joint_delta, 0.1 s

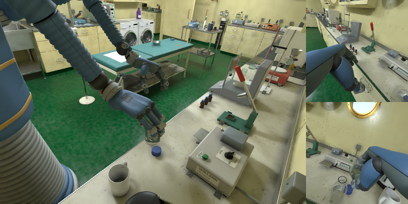R joints 118 -10 18 91 61 56 -16, 863 -166 1038, 47 -7 -88, 65 -64 41, 56, tips 26 33 198, 37 113 200, 7 116 200, -22 109 194. L joints 113 24 28 87 10 15 1, 898 183 1044, 25 -59 -77, -92 -39 0, 104, tips 26 -9 198, 37 -139 200, 7 -140 200, -22 -141 194. Torso joints 398. Camera 801 -706 1541, 8 83 -56, 100 -5 6

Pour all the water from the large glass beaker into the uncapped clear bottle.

R500500500499501500499485t502526495i499484497m501489498r500500500 Lt501500500i500500500m500500500
